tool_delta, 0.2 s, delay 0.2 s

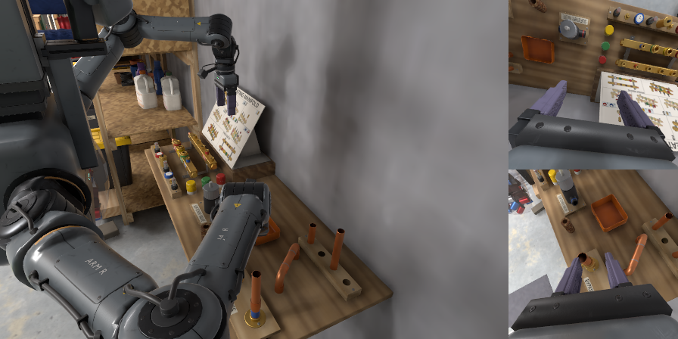R -20 562 618, -9 79 61, 99 0 15, 44. L -97 403 1113, 0 100 0, -43 0 90, 94. Base. Camera 767, 1 51 86, 100 -2 0

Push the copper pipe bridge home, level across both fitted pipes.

R486570538483459533500 L500500499 B500500500
